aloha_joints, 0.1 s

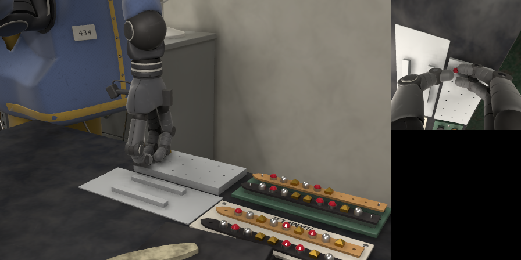R joints 122 42 -122 126 -70 13 56, 616 -221 20, 0 0 -100, -40 92 -1, 4, tips 0 -15 159, 15 13 161, -15 9 159. Torso joints 445. Base. Camera 1312 -801 396, -66 68 -32, 72 70 0
[2.135, 0.741, -2.125, 2.208, -1.215, 0.228, 0.985, 0.02, 0.000, -0.015, 0.159, 0.015, 0.013, 0.161, -0.015, 0.009, 0.159, 0.445, 0.000, 0.000, 0.000]

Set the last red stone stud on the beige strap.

[2.140, 0.742, -2.122, 2.207, -1.218, 0.234, 0.985, 0.00, 0.000, -0.013, 0.158, 0.015, 0.009, 0.159, -0.015, 0.009, 0.159, 0.445, 0.000, 0.000, 0.000]
